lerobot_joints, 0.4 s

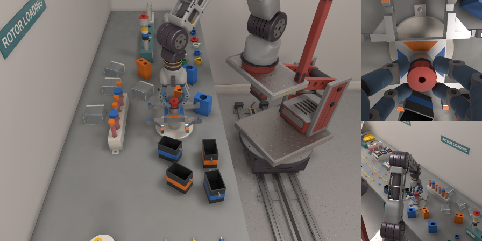R joints -14 29 108 0 44 -140, 806 130 135, 0 0 -100, -90 44 0, 26, tips 18 -21 146, 18 21 147, -18 21 146, -18 -21 147. Torso joints 376. Base. Camera 1157 858 785, -34 -65 -68, -89 46 0
{"j1.pos": -14.1, "j2.pos": 28.6, "j3.pos": 107.5, "j4.pos": 0.4, "j5.pos": 43.9, "j6.pos": -140.3, "grip.pos": 21, "thumb_x.pos": 18.1, "thumb_y.pos": -21.2, "thumb_z.pos": 146.5, "index_x.pos": 18.4, "index_y.pos": 21.1, "index_z.pos": 146.7, "middle_x.pos": -18.4, "middle_y.pos": 20.9, "middle_z.pos": 146.4, "ring_x.pos": -18.4, "ring_y.pos": -20.6, "ring_z.pos": 146.6, "t1.pos": 376.0, "forward.pos": 0.0, "left.pos": 0.0, "turn_left.pos": 0.0}

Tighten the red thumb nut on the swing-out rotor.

{"j1.pos": -14.2, "j2.pos": 28.6, "j3.pos": 107.4, "j4.pos": 0.2, "j5.pos": 44.2, "j6.pos": -167.7, "grip.pos": 10, "thumb_x.pos": 18.1, "thumb_y.pos": -13.4, "thumb_z.pos": 146.5, "index_x.pos": 18.4, "index_y.pos": 13.5, "index_z.pos": 146.8, "middle_x.pos": -18.4, "middle_y.pos": 13.9, "middle_z.pos": 146.4, "ring_x.pos": -18.4, "ring_y.pos": -13.4, "ring_z.pos": 146.6, "t1.pos": 376.0, "forward.pos": 0.0, "left.pos": 0.0, "turn_left.pos": 0.0}
